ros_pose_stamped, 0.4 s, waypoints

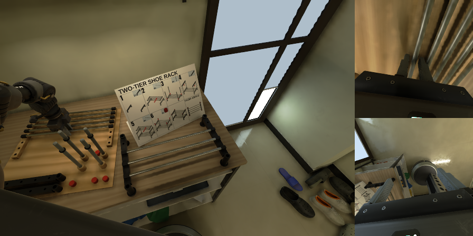R 383 -420 394, 0 0 -100, -84 -54 0, 110. L 475 677 30, 0 0 -100, 93 36 0, 24. Head 13 49. Camera 126 17 702, 64 14 -76, 22 -98 0
right_pose: {position: {x: 0.3826, y: -0.4196, z: 0.3939}, orientation: {x: -0.877, y: 0.480, z: -0.001, w: 0.001}}
right_gripper: {position: 0.1100}
left_pose: {position: {x: 0.4753, y: 0.6768, z: 0.0300}, orientation: {x: 0.564, y: 0.826, z: -0.002, w: 0.001}}
left_gripper: {position: 0.0235}
head: {pan: 0.221, tilt: 0.861}

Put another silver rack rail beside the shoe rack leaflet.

right_pose: {position: {x: 0.3824, y: -0.4193, z: 0.3941}, orientation: {x: -0.877, y: 0.480, z: 0.000, w: 0.001}}
left_pose: {position: {x: 0.4745, y: 0.6770, z: 0.0305}, orientation: {x: 0.564, y: 0.826, z: -0.001, w: 0.001}}
left_gripper: {position: 0.0000}
